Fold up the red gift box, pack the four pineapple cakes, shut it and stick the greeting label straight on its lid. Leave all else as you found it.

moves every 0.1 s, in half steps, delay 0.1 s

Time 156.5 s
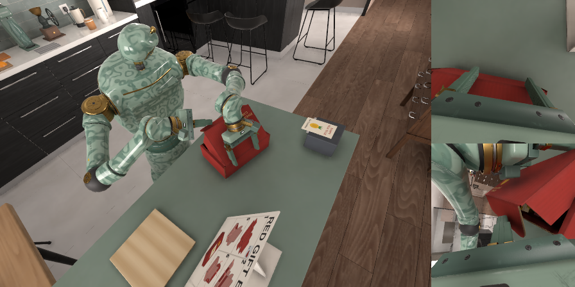C549 R480632388584535541496579439000e374646340 L510653360523593471421500439100e503619445

R512530484
R513526482
R513524482 L500500500499502499500
R507526490 L500498500488502492500
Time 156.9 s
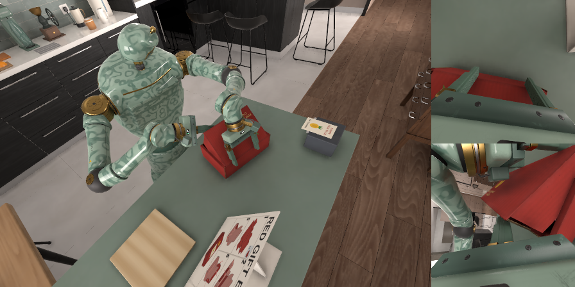C549 R482637386584535541497579439000e374648340 L510653360523593471421500439100e503619445

R499528499 L500498500480500484500
R494530503 L500496500475500480500
R494526503 L500496500475502480500
R496524504 L500496500477502481500
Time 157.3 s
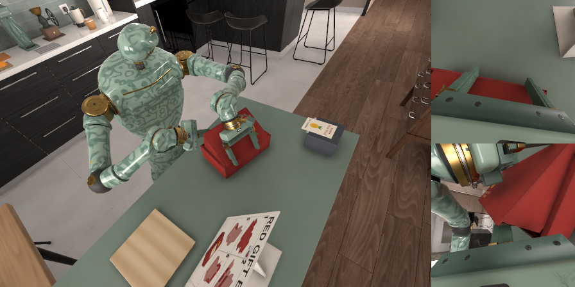C549 R481643386584536541496579439000e372652342 L510652359534583455421500439100e508623452

R496520504 L500498500478502482500
R496514504 L500498500482502484500
R496506504 L500498500484500485500
R497500503 L499500501482500487500
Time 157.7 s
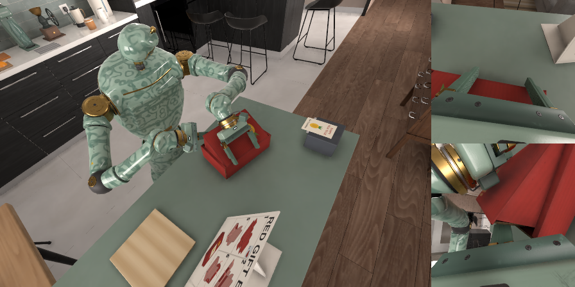C549 R480646387584536540496579439000e371654342 L510651359542573446421500439100e510626455

R493494502 L499502501482502487500
R465482503 L499504501490502490500
R431468504
R412462492
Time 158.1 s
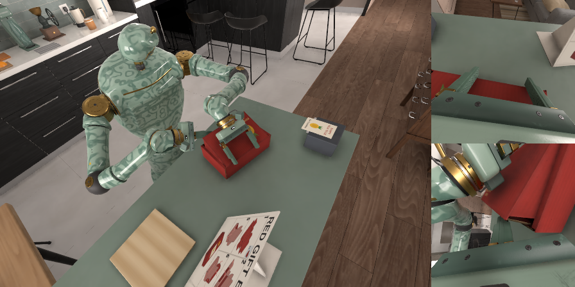C549 R473644388584536540495579438000e365652340 L510651359546566440421500439100e511628458

R411460478 L500500500496500496500
R417460466 L500498500487500491500
R418460462 L500498500480500484500
R418460459 L501498501475500480500
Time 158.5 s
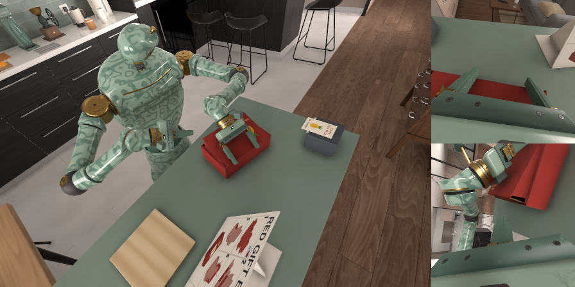C549 R455636382584536540495579438000e345644338 L510650359549558435421500439100e512630460

R422462461 L501498501474500478500
R451474476 L500496503474500478500
R481486494 L499496501477500481500
L499500501485500489500
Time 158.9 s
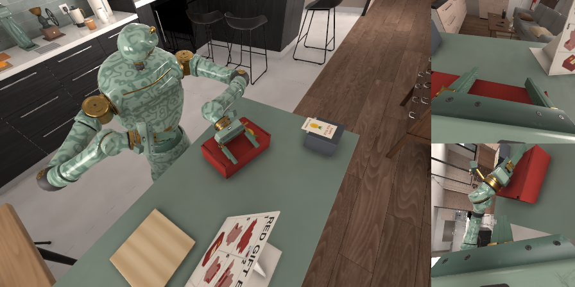C549 R445631376584536540496579438000e333639340 L510650359555541428421500439100e513634462

R500498500
hold
hold
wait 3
R499498501499500499540 L499476501512500508500
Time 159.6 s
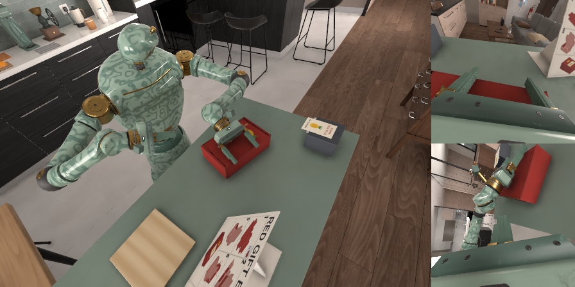C549 R445631376584536540496579439000e333639340 L510649359557537426421500439100e513636463

R499498501499500499540 L497450506523500519497
R497498500500500500540 L489428520529500524500
L480432542531500526495
L472452572529498524500e509432517
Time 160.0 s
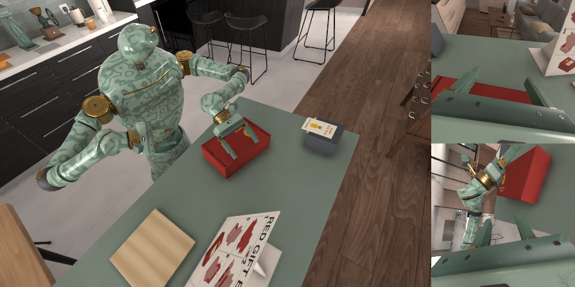C549 R445631376584536540496579438050e333639340 L509640362551555434421500439093e513624461

L466476596529496524495e516438536
L462492612529494524500
L462496615529494524495
L464496616529494524500
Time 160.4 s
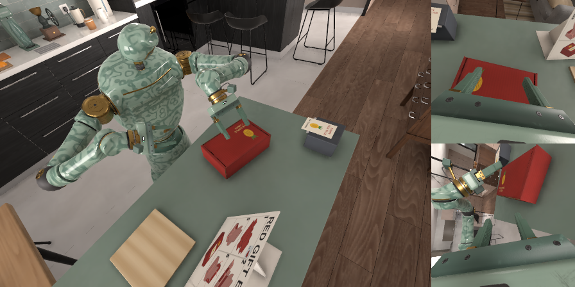C549 R445631376584536540496579438050e333639340 L503635379542573446422499437089e516615468

L461494616529492524495
L459494618531492526500
L459494618531494526495
L461494619531494526500
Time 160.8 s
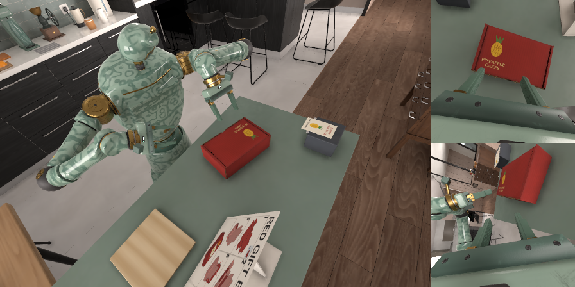C549 R445631376584536540496579438050e333639340 L495634403531588464425499434079e518604480

L463494610529494524495
L476496570519496518500
L490498529509498508495
hold
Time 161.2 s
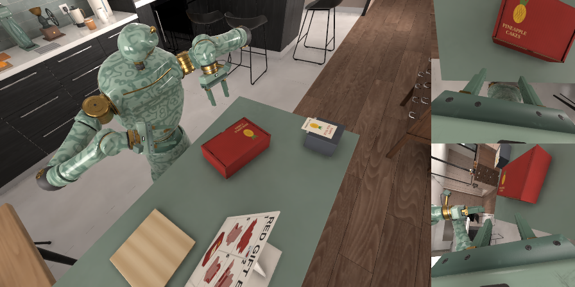C549 R445631376584536540496579438050e333639340 L488633424518597481428499431069e518597492

L500500500501500499496
hold
L499500501500500500500
L499498501
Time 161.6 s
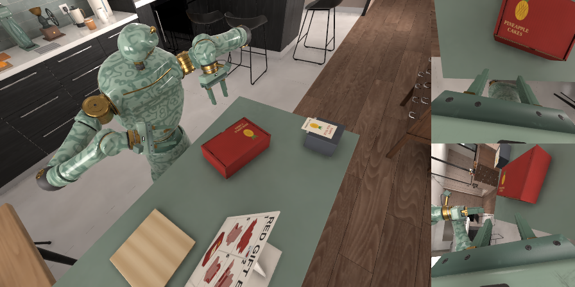C549 R445631376584536540496579438050e333639340 L488633424517597482428500431060e517597492

R499488501e504504504 L499486501e496486504
R497468503499500499500e507500510 L497468503e489466509
R496452504e509488514 L496452504499500499500e486452512
R496446504e512478514 L496446504e483448512
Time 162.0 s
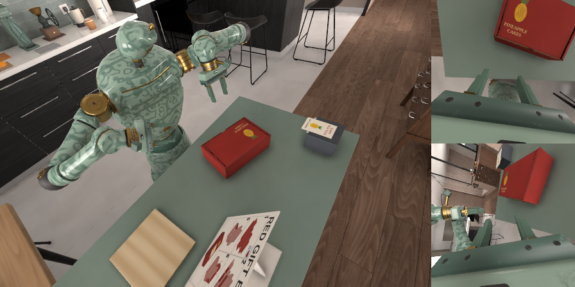C549 R444627376584536540496578438050e333639341 L487629424517597482428500431060e516593493

R500448500e512476514 L501448501e483450509
R501458499e509476514 L503458500e488458508
R501472499e503482517 L501472499e490468505
R503490500501500501500e506496511 L501490499501500501500
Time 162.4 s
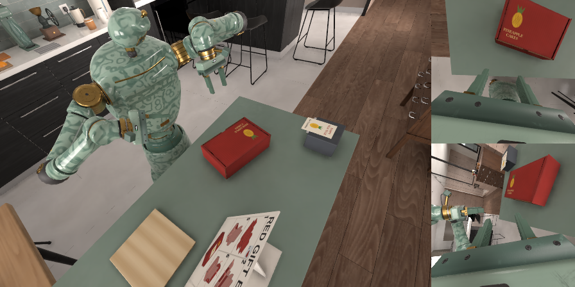C549 R444616376584536540496578438050e336633344 L488619425517597482428500431060e513582496

L501500499
hold
hold
hold
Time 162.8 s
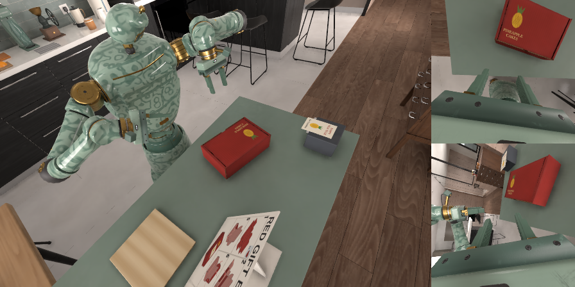C549 R445617376584536540496579439050e336634345 L488619424517597483428500431060e513582495

L521502495492486500497
L545510487482472502496
L557514485478466504500
L556512484479468502500
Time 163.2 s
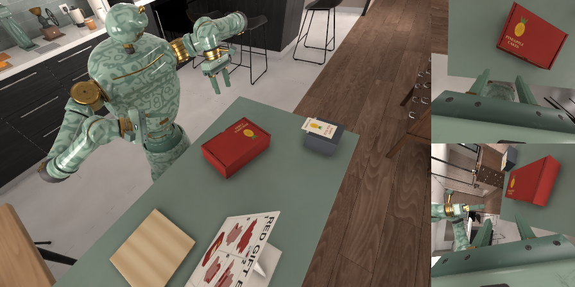C549 R445616376584536540496579439050e336633345 L494620422518596477437493423056e514584497

L556512484479468502500
L556514484479466502495
L555514485479466502500
L555512485479468502500
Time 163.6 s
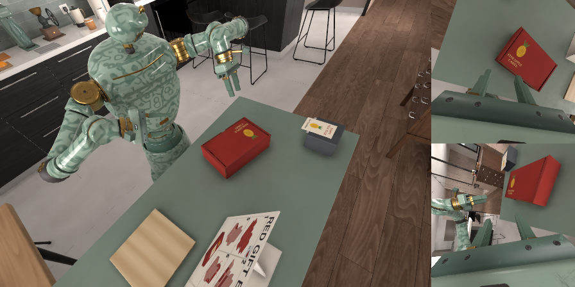C549 R445616376584536540496579438050e336633345 L507624418523591467460478411051e516592503

L555510485478468504500
L557512485478468504496
L557512485479468502500
L556512486479466502497
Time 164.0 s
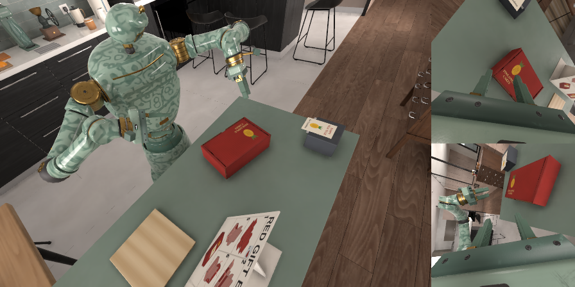C549 R445616376584536540496579438050e336633345 L519626415530586459482463409047e516597505

L556512486479466502500
L556512486479468502500
L556512486479468502500
L556512486479466502496
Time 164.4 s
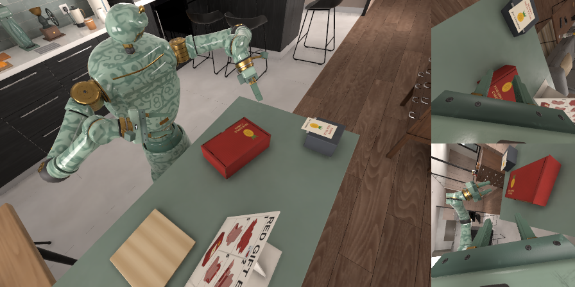C549 R445616376584536540496579438050e336633345 L529629412537582455502451413044e517600506

L555512485479466502500
L555512485479468502500
L556510486479468502500
L556512486478468504495
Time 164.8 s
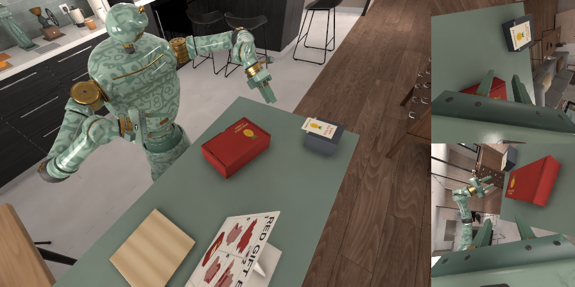C549 R445616376584536540496579438050e336633345 L543632408547575454526438426040e517604505

L556510486478466504500
L555512488479466502500
L555510488479468502500
L555512488479468502496
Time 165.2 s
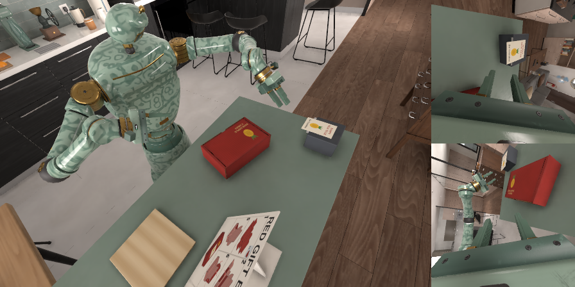C549 R445616376584536540496579438050e336633345 L553634406555570455541430442035e517607502

L553510489480468501500
L545510490482472502500
L530506495487482502500
L514502497493490499500e500496492
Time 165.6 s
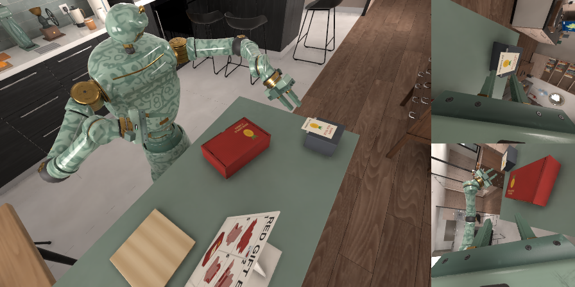C549 R445616376584536540496579438050e336633345 L564636404563566458553424462031e517609498

hold
hold
hold
hold
L507526493500504500500
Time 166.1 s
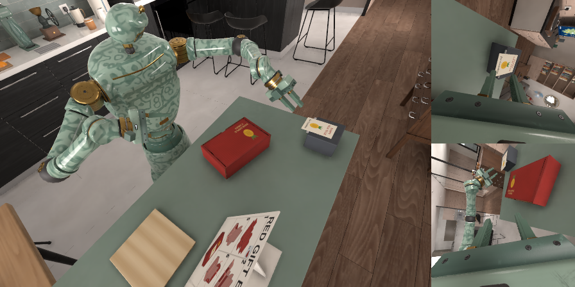C549 R445616376584536540496579438050e336633345 L565637403564564458554423465031e517609497

L515552484500508500500
R500500500 L520562478500508500500
L522552476500506500496
L522536479500504500500
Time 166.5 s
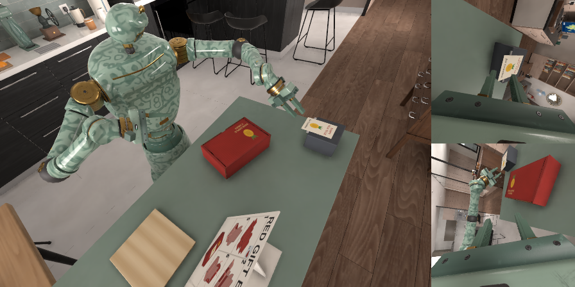C549 R445616376584536540496579438050e336633345 L569647400562565456552424462031e517614493

L525520479500502500495
L526508481500500500495
L522502482
L514494488499500499495
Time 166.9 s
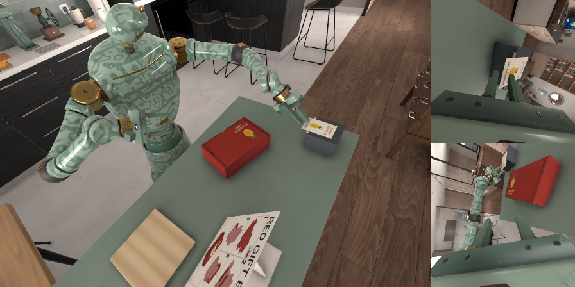C549 R445616376584536540496579438050e336633345 L573651396561565455552424461022e516615489

L506488497
L504490498499500499495
hold
L501502499500500500497
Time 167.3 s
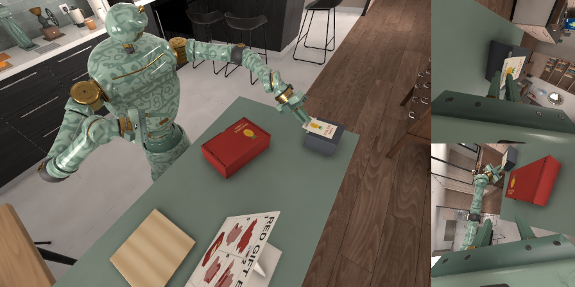C549 R445616376584536540496579438050e336633345 L575649395562565455552424462012e515615487

hold
L499496501500500500497
hold
L499500501500500500497
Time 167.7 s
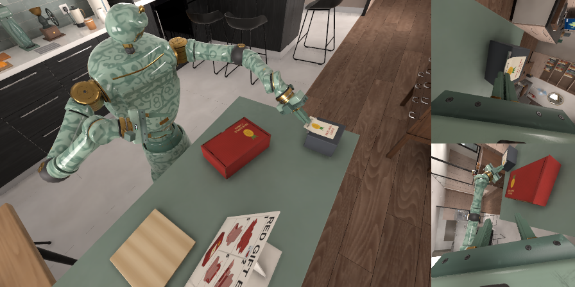C549 R445616376584536540496579438050e336633345 L576649394562564455552424462002e515615486

L499502501
hold
L497510503503502503505
hold
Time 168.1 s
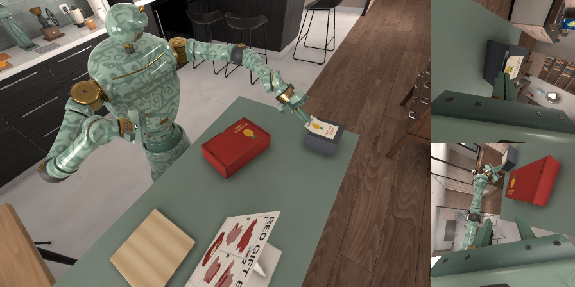C549 R445616376584536540496579438050e336633345 L576648394563563454551422463001e515615487

hold
L499506501
hold
hold
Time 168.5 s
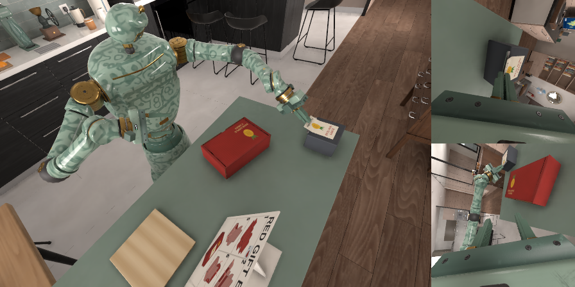C549 R445616376584536540496579438050e336633345 L576649394562564454551423462002e515615487

L503490497
L507476495
L510464493
L511458491501500501490
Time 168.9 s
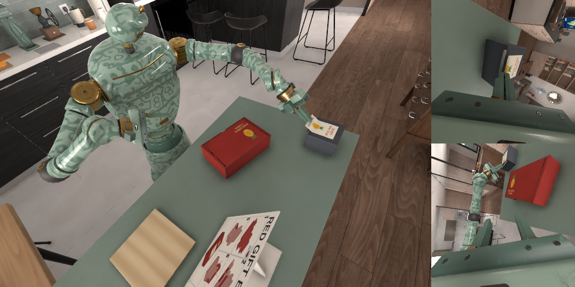C549 R445616376584536540496579438050e336633345 L577646393562564454551423462000e515614485

L517450488
L518450487
L522444485
L521442484
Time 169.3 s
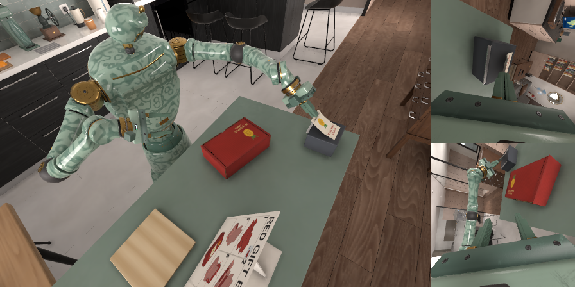C549 R445616376584536540496579438050e336633345 L580636391561565455552424461000e514608478

L511438485
L494440492
L459458495500504500500e505478518
L428482496499506499500
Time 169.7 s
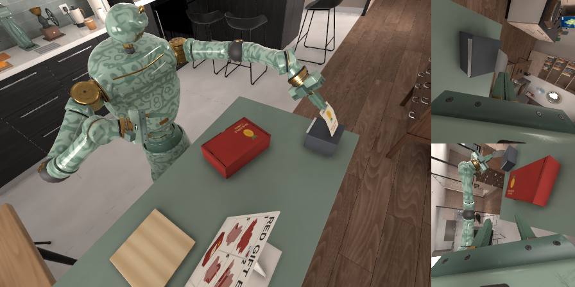C549 R445616376584536540496579438050e336633345 L582625388561565455552424461000e512604474

L411496496500508500500
L406500495500508500500
L404500495500508500500
L402500494499508501500
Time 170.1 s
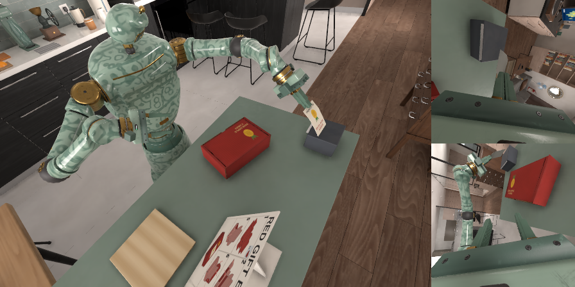C549 R445616376584536540496579438050e336634345 L565623387560564452549423459000e515603482

L404500495500508503500
L404500495501510501500
L404500495501510501500
L404500495500508500500e499488499
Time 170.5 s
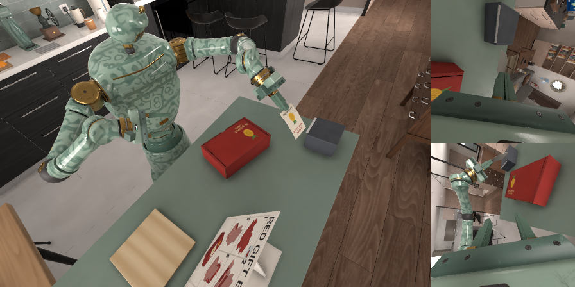C549 R445616376584536540496579439050e336634345 L543623386556564447546423456000e516602485

L402500494500508500500
L401500495500508500500
L401500495501510501500
L402500494501510501500
